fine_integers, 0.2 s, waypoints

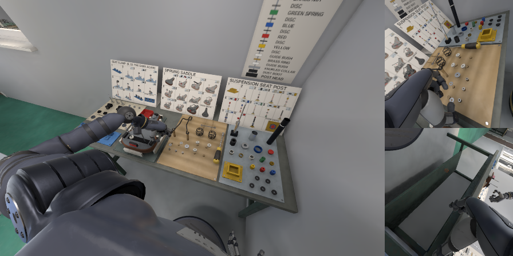R 229 -164 703, 95 -2 -30, -5 98 -22, 96, tips 15 -12 123, 21 106 124, 4 106 125, -13 107 122, -28 104 102. L 377 381 895, -8 -17 -98, -86 51 -2, 18, tips 17 -24 107, 17 -70 108, 6 -43 74, -10 -40 66, -21 -39 60. Head 32 49. Camera 117 41 1447, 56 35 -75, 52 -85 0
22918,-16354,70257,-1946,18664,-1726,9600,1499,-1207,12306,2110,10567,12423,397,10634,12532,-1253,10672,12161,-2814,10439,10221,37671,38140,89452,14776,-25911,1658,1777,1707,-2388,10652,1719,-6980,10778,621,-4349,7385,-1000,-3991,6607,-2106,-3942,5956,5509,8494

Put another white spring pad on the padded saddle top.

22937,-16372,70219,-1946,18664,-1726,9600,1492,-1200,12307,2112,10562,12425,393,10631,12533,-1256,10666,12164,-2815,10434,10224,40163,33578,87525,14056,-26958,1163,1790,1710,-2372,10652,1719,-7047,10777,622,-4327,7370,-1006,-3983,6610,-2075,-3946,5958,5512,8495
